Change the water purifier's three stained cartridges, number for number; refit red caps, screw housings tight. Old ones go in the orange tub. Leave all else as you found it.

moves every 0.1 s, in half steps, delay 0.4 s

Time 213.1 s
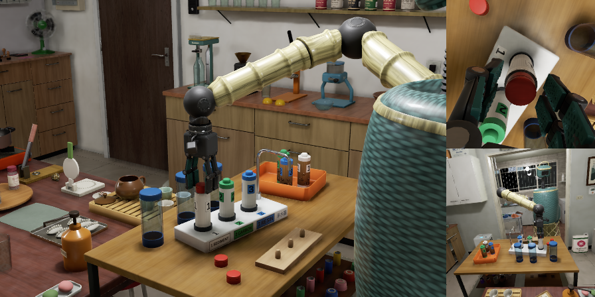C516 R483631619500600500416500555053e593536651

R514452462
R522490437
R530528420
R531550416
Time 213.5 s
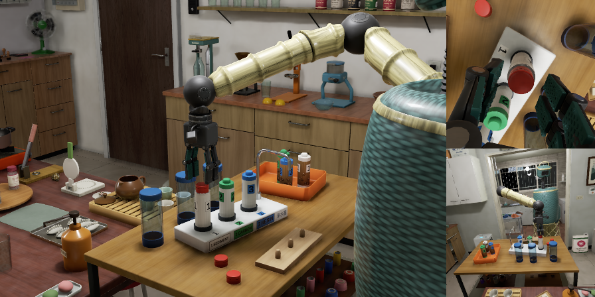C516 R483622618500600500416500555053e594533650

R532560419
R532566421
R529566422
R530568420
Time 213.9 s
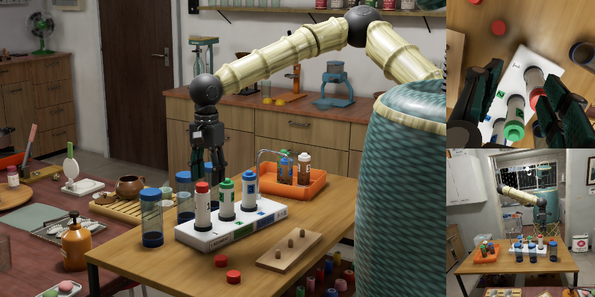C516 R489622604500600500416500555053e595528648

R529568422
R529568424
R528570428
R527570434500500500500
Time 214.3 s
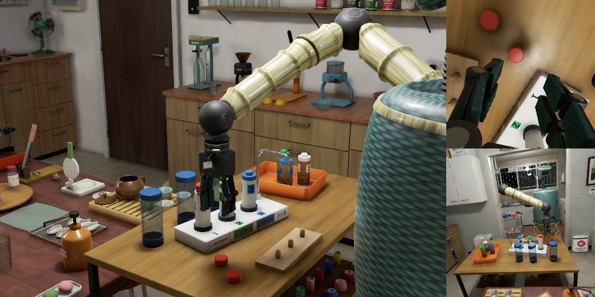C516 R495636587500600500416500555053e589529646

R521564447
R510546467
R507528485
hold
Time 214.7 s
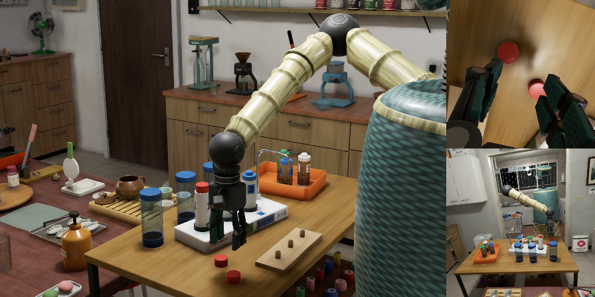C516 R502652570500600500416500555053e579533642

hold
hold
hold
R500522500
